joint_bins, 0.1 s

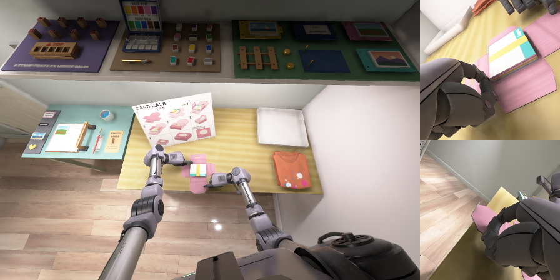R joints -11 -5 82 56 -72 -102, 279 -45 -7, 5 36 -93, 14 92 36, 0, tips 33 78 94, 25 99 125, 5 40 64, -11 38 58, -27 36 55. L joints 26 -2 41 46 -74 -107, 457 118 -1, -1 -14 -99, 2 99 -14, 0, tips 33 -78 94, 27 -113 120, 5 -40 64, -11 -38 58, -27 -36 55. Torso joints 680. Base. Camera 215 -13 927, 36 -9 -93, -24 -97 0

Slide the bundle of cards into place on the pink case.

132 127 128 119 128 135 0 128 128 128 128 128 128 128 128 128 128 128 128 128 128 128 128 128 128 128 128 128 0 128 128 128 128 128 128 128 128 128 128 128 128 128 128 128 128 128 128 128
